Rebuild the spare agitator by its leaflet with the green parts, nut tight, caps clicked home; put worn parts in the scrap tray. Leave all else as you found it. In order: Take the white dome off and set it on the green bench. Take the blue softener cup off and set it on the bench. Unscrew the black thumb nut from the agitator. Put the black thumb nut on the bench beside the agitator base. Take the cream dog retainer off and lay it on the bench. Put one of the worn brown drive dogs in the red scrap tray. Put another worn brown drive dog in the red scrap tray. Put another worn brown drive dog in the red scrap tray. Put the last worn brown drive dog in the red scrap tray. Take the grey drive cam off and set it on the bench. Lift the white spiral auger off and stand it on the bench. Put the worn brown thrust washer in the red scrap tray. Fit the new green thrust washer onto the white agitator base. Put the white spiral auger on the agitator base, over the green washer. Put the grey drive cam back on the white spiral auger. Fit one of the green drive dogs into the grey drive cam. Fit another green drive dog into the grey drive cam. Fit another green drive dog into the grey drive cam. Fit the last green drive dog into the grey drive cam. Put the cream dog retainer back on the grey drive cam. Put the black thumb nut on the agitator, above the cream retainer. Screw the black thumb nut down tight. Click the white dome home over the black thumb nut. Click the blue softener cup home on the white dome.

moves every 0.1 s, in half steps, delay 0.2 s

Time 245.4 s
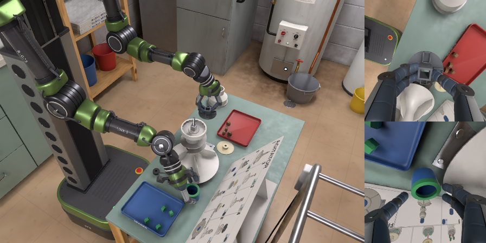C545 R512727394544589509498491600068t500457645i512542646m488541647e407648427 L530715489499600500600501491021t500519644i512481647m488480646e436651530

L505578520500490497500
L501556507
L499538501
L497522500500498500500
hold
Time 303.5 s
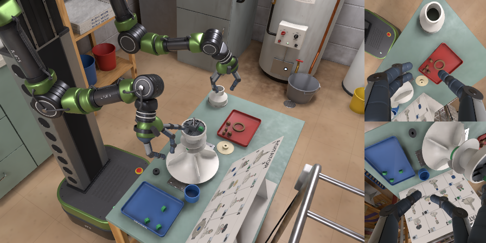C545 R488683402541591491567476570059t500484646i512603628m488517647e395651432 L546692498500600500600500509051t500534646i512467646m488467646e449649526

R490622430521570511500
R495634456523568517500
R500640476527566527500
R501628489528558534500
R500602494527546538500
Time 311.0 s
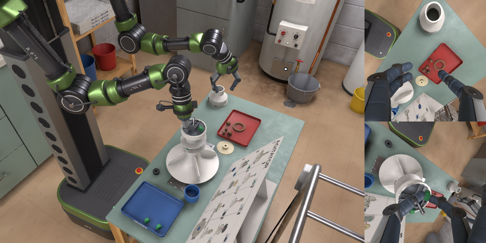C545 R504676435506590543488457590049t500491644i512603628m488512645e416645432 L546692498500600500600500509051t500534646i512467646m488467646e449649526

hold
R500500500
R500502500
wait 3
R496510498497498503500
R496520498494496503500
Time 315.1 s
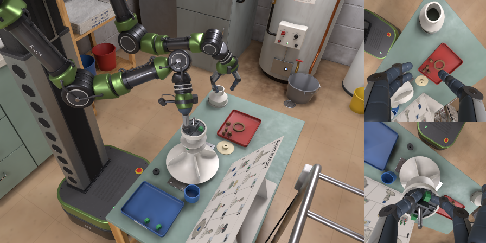C545 R504683436503600507487493599058t500485645i512603628m488516646e416645438 L546692498500600500600500509051t500534646i512467646m488467646e449649526

hold
R497478500
R497458500
R497438497500498500500
R492436491499498501500
R472468466
R450510437496498501500
R429552410496496501500
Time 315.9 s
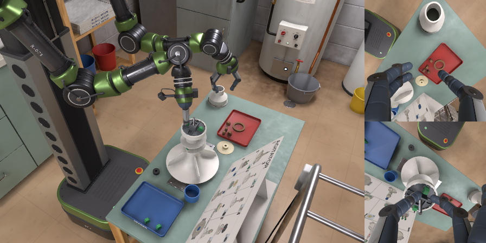C545 R504676436503600507487493599059t500484645i512603628m488517646e418645438 L546692498500600500600500509051t500534646i512467646m488467646e449649526

R418576396
R417586389497496500500
R422590385497496500500
R435592381496496501500
R448592377496496501500
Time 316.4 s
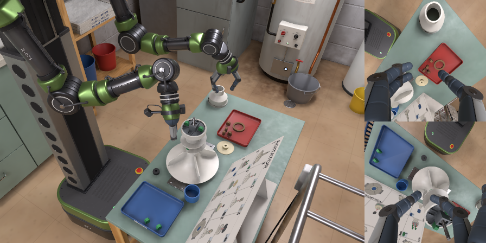C545 R492683419502600505484495599059t500484645i512603628m488517646e404649434 L546692498500600500600500509051t500534646i512467646m488467646e449649526

R463592374496496501500
R476590370494496500500
R489592366494496500500
R501590364494496500500
R508588366494496500500
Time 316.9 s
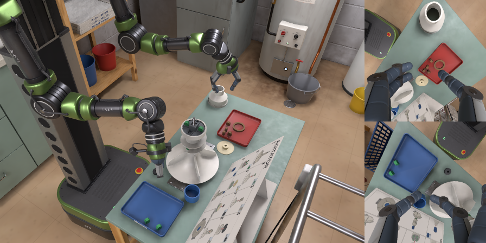C545 R482702394501600503481497598059t500484645i512603628m488516646e394651431 L546692498500600500600500509051t500534646i512467646m488467646e449649526

R509582373
R509574400496498501500
R506564429497498500500
R503542462
hold
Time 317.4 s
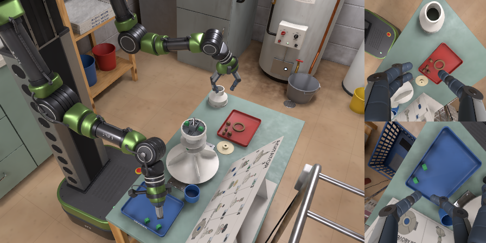C545 R483720368500600501479499598059t500484645i512603628m488516646e403649423 L546692498500600500600500509051t500534646i512467646m488467646e449649526

hold
hold
hold
hold
Rt500499500i500489508m500515500
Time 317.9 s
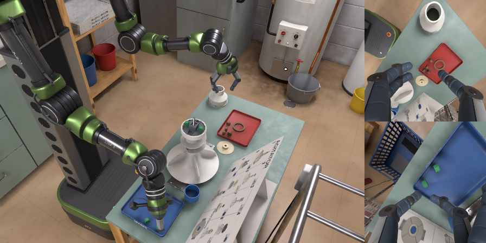C545 R483725363500600501478499598059t500484645i512603628m488516646e406648421 L546692498500600500600500509051t500534646i512467646m488467646e449649526

Ri500480514m500522504
Ri500479513m500522503
Rt500499500i500478511m500523501
Ri500478509m500523499
Ri500477507m500523497
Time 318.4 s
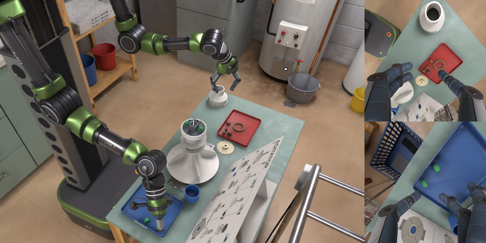C545 R483725363500600500478500598061t500483645i512584641m488538650e406648421 L546692498500600500600500509051t500534646i512467646m488467646e449649526

Ri500477506m500523495
Ri500477504m500523493
Ri500476502m500522492
Ri500477500m500519491
Ri500477498m500515493
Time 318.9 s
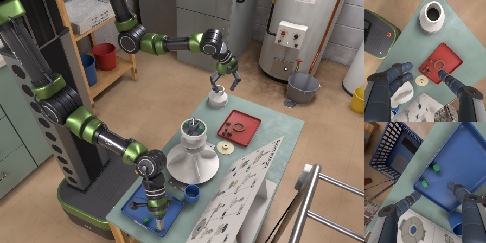C545 R483725363500600500478500598062t500483645i512549652m488573644e406648421 L546692498500600500600500509051t500534646i512467646m488467646e449649526

Ri500480497m500511495
Ri500484496m500508496
Rm500507496
R499508501i500496499m500503498
R500522500497502500500i500498499m500503498
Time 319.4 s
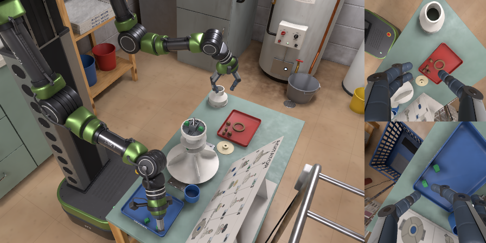C545 R483725363500600500478500598056t500483645i512518648m488594635e406648421 L546692498500600500600500509051t500534646i512467646m488467646e449649526

R500536500m500502498
R500538500
R497538500
R497534500m500500501
R497528500
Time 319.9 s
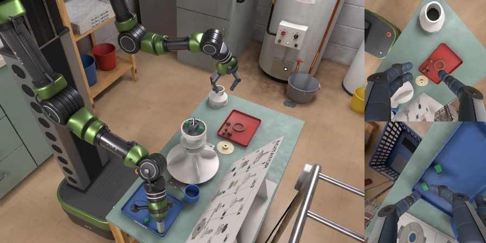C545 R483731363500600499479501598057t500483645i512515647m488598632e407647420 L546692498500600500600500509051t500534646i512467646m488467646e449649526

R499518501m500501500
Rm500503498
Rm500504497
Rm500503497
Rm500502498
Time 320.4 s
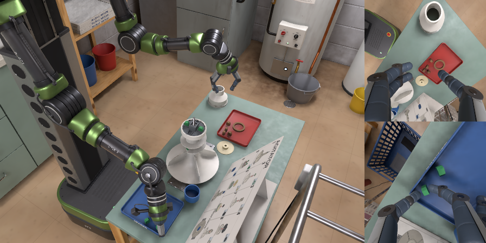C545 R483736363500600499479501598058t500483645i512515647m488600631e409647419 L546692498500600500600500509051t500534646i512467646m488467646e449649526

Rt500504501i500496500
Rt500506499i500493498
Rt500507499
Rt500508498i500493498
Rt500508497i500494497
Rt500508496i500493497
Rt500507497
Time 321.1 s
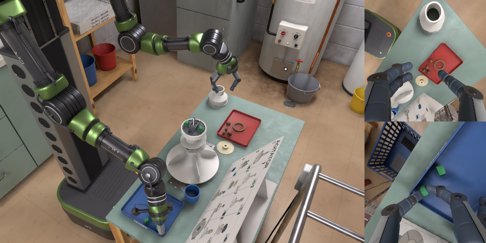C545 R483736363500600499479501598051t500488645i512510646m488604628e409647419 L546692498500600500600500509051t500534646i512467646m488467646e449649526

hold
Rt500505498
hold
hold
R499480501
R499462501
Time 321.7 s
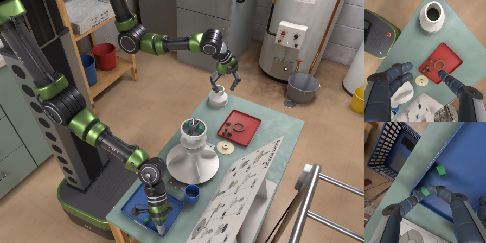C545 R483736363500600499479501598050t500491644i512511646m488604628e409647419 L546692498500600500600500509051t500534646i512467646m488467646e449649526

R500436503501496504500
R502420509502494509500
R515406535504490513500
R529400568504486516500
R544398601503484519500
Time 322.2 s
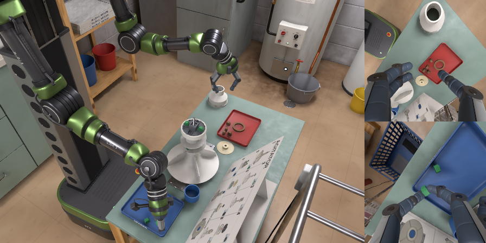C545 R484726364498600500477500597050t500491644i512511646m488604628e407648420 L546692498500600500600500509051t500534646i512467646m488467646e449649526

R553398620502482520500
R556400630503482521500
R558400634505482520500
R558402634506484522500
R558400634506484522500
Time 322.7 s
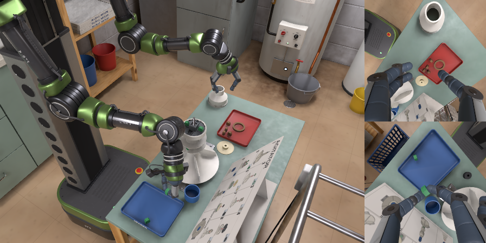C545 R493706384485599500467495594050t500491644i512511646m488604628e411647425 L546692498500600500600500509051t500534646i512467646m488467646e449649526

R558400634507484523500
R558402634509484522500
R556404630508484520500
R552412623509484519500
R540440597506486516500
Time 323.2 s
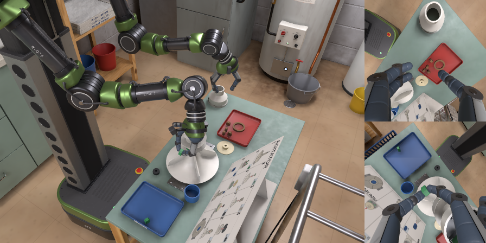C545 R504686411471596501458486589050t500491644i512511646m488604628e425641430 L546692498500600500600500509051t500534646i512467646m488467646e449649526

R527470568506490513500
R514492536
hold
hold
hold
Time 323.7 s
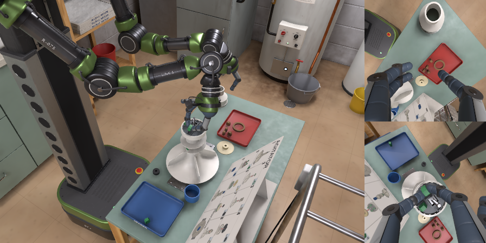C545 R511677427462592502453478585050t500491644i512511646m488604628e438633437 L546692498500600500600500509051t500534646i512467646m488467646e449649526

R497498500
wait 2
R497510500503502503500
R499520499504502507500
R499522499
R499516499
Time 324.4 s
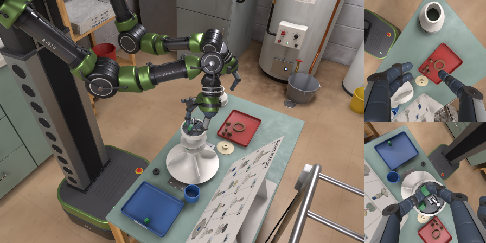C545 R511677428461592503453477585050t500491644i512511646m488604628e439633437 L546692498500600500600500509051t500534646i512467646m488467646e449649526

R497512500
R497508500
R499506499
R503502500
R506502500
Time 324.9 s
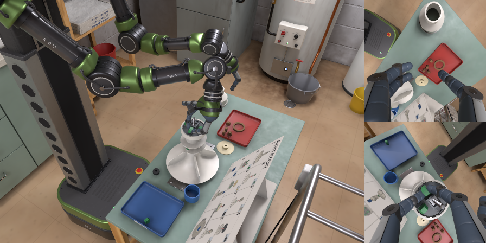C545 R512681428458591505454475585050t500491644i512511646m488604628e440632436 L547692498500600500600500509051t500534646i512467646m488467646e449649526

R506500500500500497500
R500500500499500487500
R496498501500500476500
R490500501500500467500
R489500499500500465500
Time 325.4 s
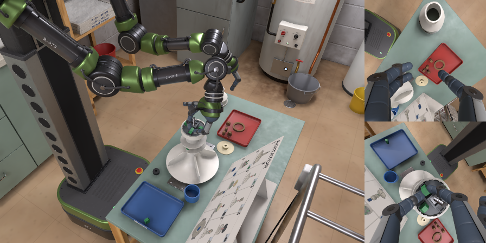C545 R512682428459591505454475585050t500491644i512511646m488604628e440632436 L546692498500600500600500509051t500534646i512467646m488467646e449649526

R489502499499500463500
R489502499499500463500
R490502501500500470500
R492502500501500480500
R493502498501500489500
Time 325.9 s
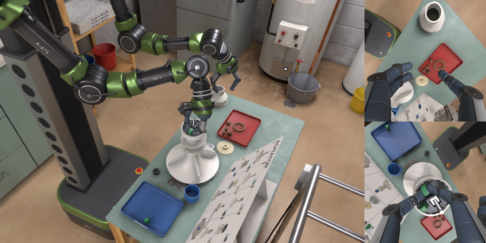C545 R511682428482598504449487585050t500491644i512511646m488604628e427640436 L546692498500600500600500509051t500534646i512467646m488467646e449649526

R493502498500500492500
hold
hold
hold
hold
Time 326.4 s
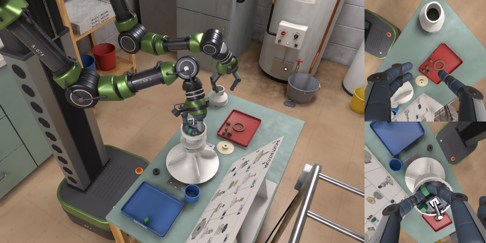C545 R511682428491600504448492585050t500491644i512511646m488604628e421643436 L546692498500600500600500509051t500534646i512467646m488467646e449649526

Rt500496500i500503500
Rt500497499
Rt500497499
Rt500497500i500503500
Rt500498501i500503500
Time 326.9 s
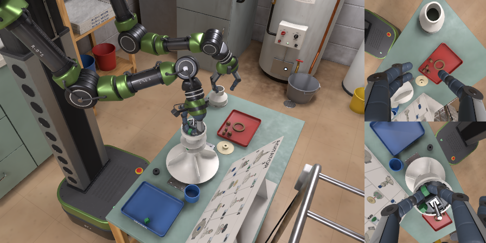C545 R510683428492600504448492585053t500488644i512513646m488604628e421643436 L546692498500600500600500509051t500534646i512467646m488467646e449649526

hold
Rt500499502
Rt500499501
Rt500499501i500500501
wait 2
R497480500t500499500
R496462498
R492458488499502499500
R483472475
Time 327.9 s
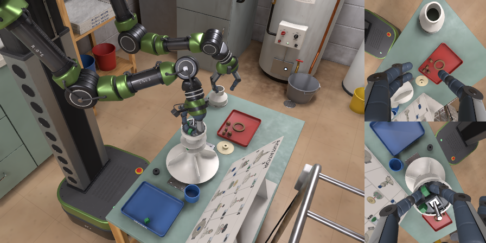C545 R510682428492600504448492585058t500485645i512517647m488604628e421643436 L546692498500600500600500509051t500534646i512467646m488467646e449649526

R464510449499506499500
R447548424497506497500
R432578402497508497500
R426590392497508497500
R424596388497510497500
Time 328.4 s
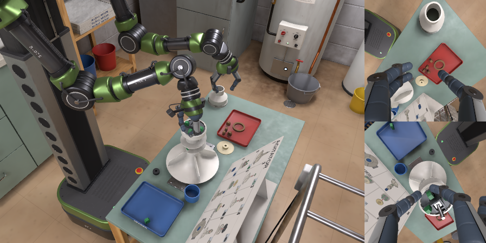C545 R506680421493600504450494587059t500484645i512517647m488604628e417645434 L546692498500600500600500509051t500534646i512467646m488467646e449649526

R424596388496510496500
R424598388496510496500
R423598389496508496500
R422598387496508496500
R423596389497508494500
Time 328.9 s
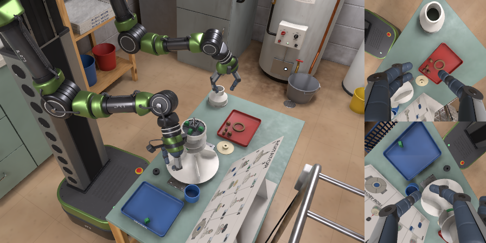C545 R492699399496600502456496590059t500484645i512517647m488604628e402650430 L546692498500600500600500509051t500534646i512467646m488467646e449649526

R426592392497510494500
R431588401496508496500
R445578422496508496500
R461568446
R479546471
